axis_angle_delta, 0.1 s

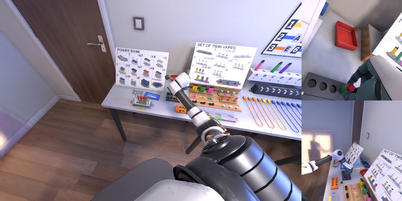R 472 -563 51, 0 0 -100, 53 -85 0, 4, tips 15 33 124, 16 58 125, 6 45 63, -10 42 56, -22 41 51. Base. Head -32 47. Camera 76 -48 646, 55 -36 -75, -53 -85 2

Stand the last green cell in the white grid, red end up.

position: 0.1 0.0 1.9; rotation: -0.87 -0.14 -0.47 0.1; gripper: 0.0; thumb: 0.1 1.2 -0.4; index: 0.2 -1.2 -0.4; middle: 0.0 0.0 0.0; ring: 0.0 0.2 -0.1; little: 0.0 0.1 -0.1
base: 0.0 0.0 0.0
head: 0.1 0.0
